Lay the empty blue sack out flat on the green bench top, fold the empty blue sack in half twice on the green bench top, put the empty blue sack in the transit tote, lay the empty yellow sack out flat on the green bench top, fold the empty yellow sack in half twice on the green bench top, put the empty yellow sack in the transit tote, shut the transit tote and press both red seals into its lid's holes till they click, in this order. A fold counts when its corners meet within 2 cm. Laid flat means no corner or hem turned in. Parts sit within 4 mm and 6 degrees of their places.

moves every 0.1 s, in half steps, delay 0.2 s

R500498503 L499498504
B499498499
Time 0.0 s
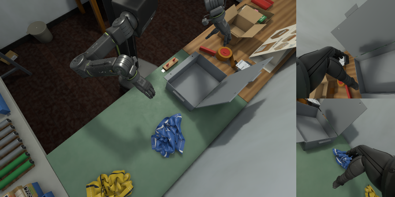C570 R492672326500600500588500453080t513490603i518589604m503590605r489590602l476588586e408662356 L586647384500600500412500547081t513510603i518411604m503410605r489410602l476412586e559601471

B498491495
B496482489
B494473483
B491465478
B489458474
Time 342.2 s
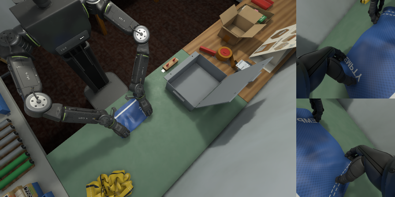C570 R455735281500600500583500444066t511500604i517579605m503579605r489579602l477578591e376646297 L489735314501600499447502585066t512500604i518421605m503421605r490421603l476420589e487655400

R497510500t501511500i500490500m500489500r500490500l500489501 L499508501t500488500i500510500m500511500r500509500l501517502
Ri500489500m500488500r500489500l500488501 Lt500487500i500512500m500512500r500511500l500517502
Rt501513500i500489500m500488500r500488500l500492499 Li500512500m500512500r500511500l500513500
Rt501501500i500489500m500488500r500488500l499492499 Lt501489500i500512500m500512501r500512500l500511500
Ri500488500m500488500r500488500l500490500 Lt501489500i500512500m500511501r500512500l500505500
Ri500488500m500488500r500489500l500493500 Lt501489500i500512500m500511501r500513500l500505500
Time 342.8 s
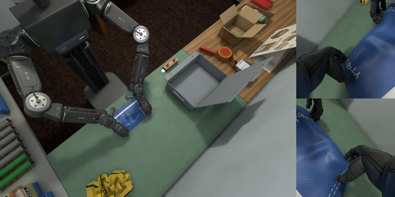C570 R455735282500600500583500444053t511503604i518569606m503567605r489567602l477565592e376646297 L489735314501600499447501585048t512492604i518431605m503432605r490432603l477438592e487655400

Ri500488500m500494500r500494500l500495500 Lt501489500i500506500m500510500r500506499l500502500
Ri499493499m500495499r500496500l500497500 Lt500489500i500507500m500505500r500505499
Rt501508501r500496500l500495500 Li500503500r500503500l500501500
Rt502521499i499491497m500494498r500494500l500494500 Lt501488497i499509498m500504499r500506500l500505500
Rt503533495i499486495m500492497l500496500 Lt502476492i499516495m500509498r500507500l500506500
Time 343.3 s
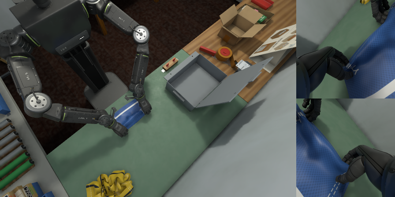C570 R455735282501600500583500444039t511502604i518555606m503554606r489554603l477555592e376646297 L489735314501600499447501585025t512482605i518444606m504445605r490446602l477446592e487655400

Rt504538492i500484494m501491496 Lt504469486i499520492m500511496l500506500
Rt504535491i500485495m501490497r500495499l500495500 Lt503475489i499516494
Rt503524492i500487496m501491498r500493500l500493500 Lt503482492i499513495m500505498r500503500
Ri499486495m500490498r500493500l500493500 Lt502485494i499511496l500501500
Ri497485495m500489498r501492499l501494500 Lt502488496i500510497m500504500r500504500l500502500
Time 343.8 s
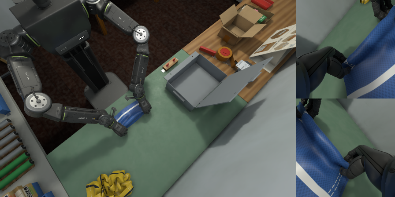C570 R455735282500600500583500444007t513526602i518545603m504546603r489547603l477549592e376647297 L489735314501600499447501585004t513468602i517452604m504452603r490453602l476452592e487655400

R497508500t501515495i497488497m500491498 Lt502491498i500509498
Rt501510498i499490498m500492499 Lt501495499i500507498m500503500r500504499l501503500
Rt500508499i498492498 Lt501496500i500506499r500504499
Rt500506500i498494498m499494499 Lt500497500i500505499r500504499l500503500
Rt500506500m500496499 Lt500498500i500504499m500501500
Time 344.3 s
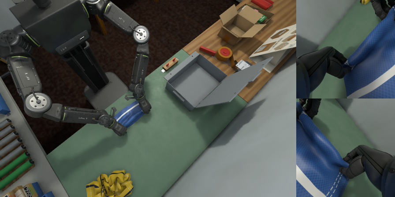C570 R455735281501600500583499444004t514524603i519541605m504541605r489541603l477541592e375647297 L489735314501600499447501585005t513470603i517453605m503453604r489455603l476455592e487655400

Rt500505499 L501510504499500499500t500499500r500503499
Rt500505499 Li500503500m500500501
Rt499504500i500496499m500497499 Lt500499500i500502500
R496512501499500499500i500497499m500498499 Lt500499500
Rt499503500 Lr501503499
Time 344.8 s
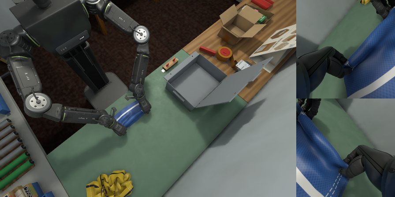C570 R456735281501600500583499444005t513522604i518540605m504539606r489539602l477540592e375646296 L489735314501600498447502585006t513473604i517454605m503454604r489457603l476458592e487655400

Ll500501500
Ri499497499 Lt500499500
hold
hold
R494512500499500499500
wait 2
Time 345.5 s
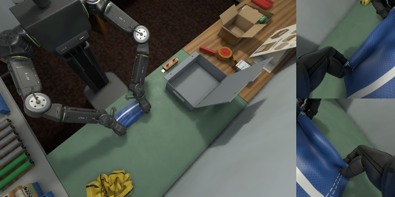C570 R456735281502600499583498444005t513522605i518541605m503540606r489539602l477540592e375647296 L489735314501600498447503585006t513473604i517454606m503455605r489458603l476459592e487655400

hold
hold
L500510506501498499500
Rt500505499i499496498 Lt500497499i500503499m500500501
R496508501t500510498i499493497m500496498 L500506506t501492498i500505498m500501500
R497504500t500512497i499492496m500495497 L500502503500500500500t501489497i500507497m500502499
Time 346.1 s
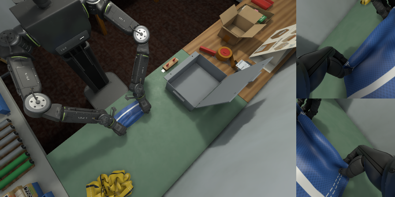C570 R455735281502600499583498444005t513522605i518541605m503540606r489539602l477540592e375647296 L489735314501600498447503585006t513473604i517454606m503455605r489458603l476459592e487655400

R497502500t500512497 L500500503
R497500500i499492497 L500498503
Li499506498
hold
hold
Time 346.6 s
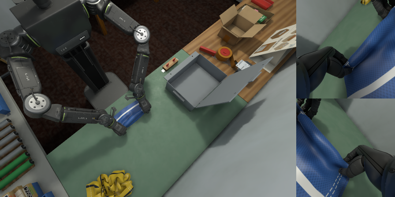C570 R455735281502600499583498444005t513523604i519541605m502539606r489539602l477540592e374647296 L489735314502600498447503585005t513473604i518455605m503455604r489458603l476459592e487655401

hold
R487462510500502500500 L493460510
R481422517501502501500e474440478 L486420517501502501500m500502500
R474384525501504501500e464416471 L481384523501504501500i500507498e536428529
R471370530e466406475 L475370526
R471366530501504504500 L476366527504504501500t501489497l501501500
